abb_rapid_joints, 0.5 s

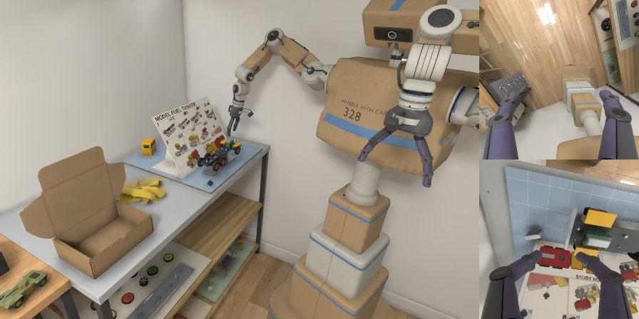R joints 30 118 -77 106 -38 1 60, 122 -676 134, 7 -19 -98, 89 46 -3, 54, tips 0 -36 146, 0 35 146. L joints 135 20 -108 99 -84 41 -106, 364 188 378, 0 0 -100, 0 -100 0, 126, tips 0 75 146, 0 -74 147. Torso joints 609. Base. Camera 1023 381 690, -60 -66 -46, -75 66 3
T_ROB_R: MoveAbsJ [30.1,117.9,-77.3,106.4,-37.5,1.4,60.0], vmax, fine, tool0;
T_ROB_R: g_MoveTo 54.1;
T_ROB_R: Set_thumb [0.0,-35.7,145.7];
T_ROB_R: Set_index [0.0,35.0,146.3];
T_ROB_L: MoveAbsJ [134.9,20.3,-107.8,98.5,-83.6,40.9,-106.1], vmax, fine, tool0;
T_ROB_L: g_MoveTo 126.1;
T_ROB_L: Set_thumb [0.0,74.6,146.0];
T_ROB_L: Set_index [0.0,-74.0,146.6];
Set_torso [609.4];
Set_base [0.0,0.0,0.0];

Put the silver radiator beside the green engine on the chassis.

T_ROB_R: MoveAbsJ [25.3,109.0,-86.7,79.4,-31.3,25.9,39.5], vmax, fine, tool0;
T_ROB_R: g_MoveTo 54.5;
T_ROB_R: Set_thumb [0.0,-35.4,145.7];
T_ROB_R: Set_index [0.0,35.3,146.3];
T_ROB_L: MoveAbsJ [134.9,20.5,-107.9,98.6,-83.6,40.8,-106.3], vmax, fine, tool0;
